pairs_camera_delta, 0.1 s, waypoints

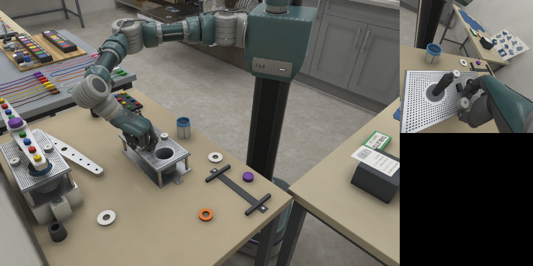R -177 39 896, 1 79 61, 100 1 -3, 30, tips 15 24 124, 24 70 126, 6 70 126, -10 40 66, -22 40 59. Base. Camera 1458, -1 -80 -60

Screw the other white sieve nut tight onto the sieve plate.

position x=-1 y=+0 z=-1 rotation rx=+0.0 ry=+0.0 rz=+0.2 grip=-4 thumb thumb_x=+0 thumb_y=+3 thumb_z=+0 index index_x=+0 index_y=-4 index_z=+0 middle middle_x=+0 middle_y=-4 middle_z=+0 ring ring_x=+0 ring_y=+0 ring_z=-1 little little_x=+0 little_y=+0 little_z=+0 | base forward=+0 left=+0 turn_left=+0.0
